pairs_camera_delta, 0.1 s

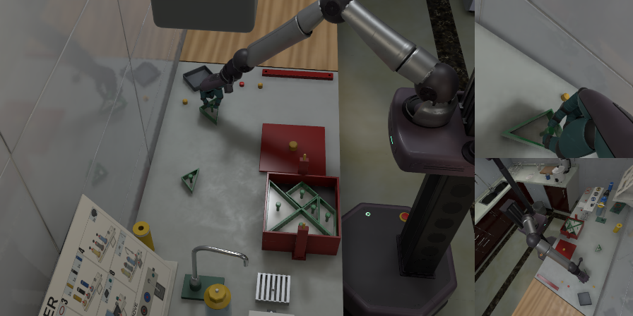R -90 -187 1897, 1 65 76, -97 -18 16, 3, tips 15 34 124, 16 59 126, 6 44 69, -10 40 62, -21 40 56. Base. Camera 1363, 0 -65 -76

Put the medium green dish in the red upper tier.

position x=+0 y=-1 z=-1 grip=-3 thumb thumb_x=+0 thumb_y=+9 thumb_z=-2 index index_x=+1 index_y=-10 index_z=-3 middle middle_x=+0 middle_y=+0 middle_z=-2 ring ring_x=+0 ring_y=+0 ring_z=-2 little little_x=+0 little_y=+0 little_z=-1 | base forward=+0 left=+0 turn_left=+0.0
